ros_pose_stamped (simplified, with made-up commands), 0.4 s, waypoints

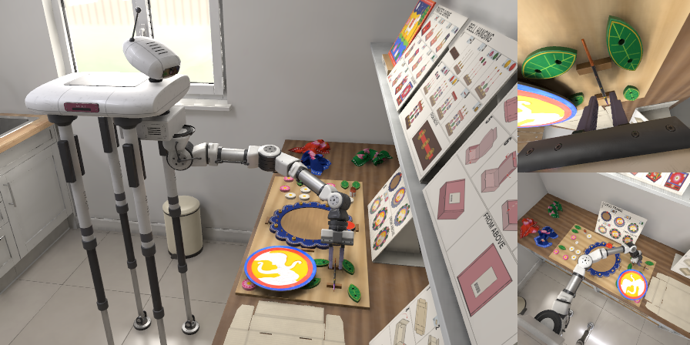R 882 -307 58, 0 -60 -80, 100 0 0, 22. Base. Camera 859 -1566 1005, -17 89 -43, 98 18 -2
pose: {position: {x: 0.8824, y: -0.3070, z: 0.0584}, orientation: {x: 0.670, y: 0.672, z: -0.223, w: 0.223}}
gripper: {position: 0.0217}
base: {forward: 0.0000, left: 0.0000, turn_left: 0.000}

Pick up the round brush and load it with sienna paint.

pose: {position: {x: 0.8809, y: -0.3271, z: 0.0308}, orientation: {x: 0.670, y: 0.672, z: -0.223, w: 0.223}}
